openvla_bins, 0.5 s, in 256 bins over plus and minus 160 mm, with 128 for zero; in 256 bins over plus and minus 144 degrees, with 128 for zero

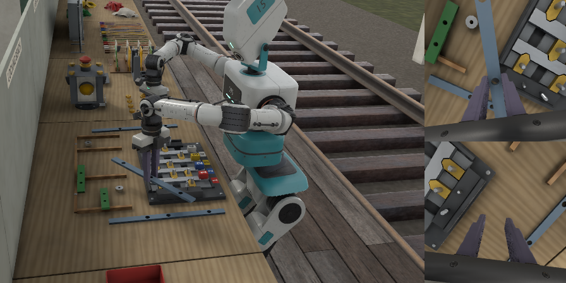R -255 -88 2062, -7 90 44, -70 -36 62, 38. L -210 118 1651, -7 89 44, 64 -30 71, 24. Base. Camera 953, 7 -89 -44

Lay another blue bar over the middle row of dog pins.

76 101 190 127 142 135 75 129 82 225 126 148 138 0 128 128 128
